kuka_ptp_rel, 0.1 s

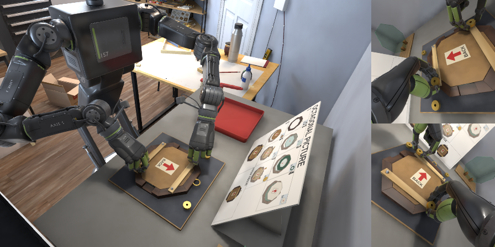R joints 31 50 -41 120 38 -72 34, 457 -201 54, 0 -1 -100, 95 30 0, 16, tips 16 31 124, 24 62 125, 7 63 126, -10 40 61, -21 40 55. L joints 78 14 -93 65 93 -44 -19, 575 -35 52, 0 1 -100, -43 90 1, 16, tips 14 -32 125, 24 -63 125, 6 -62 125, -10 -41 61, -21 -40 55. Torso joints 462. Base. Camera 876 -457 632, -50 59 -64, 75 67 4

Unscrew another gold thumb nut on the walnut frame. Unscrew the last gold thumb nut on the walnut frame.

R: PTP_REL {A1 3.91, A2 2.84, A3 -4.53, A4 -2.18, A5 7.84, A6 5.64, A7 -8.90}
R: GRIP(1.3)
L: PTP_REL {A1 -0.70, A2 0.38, A3 1.05, A4 2.79, A5 -9.32, A6 -1.51, A7 13.45}
L: GRIP(0.9)
L: SET_ring({ring_x 0.1, ring_y -1.0, ring_z -1.5})
L: SET_little({little_x -0.1, little_y -0.6, little_z -1.3})
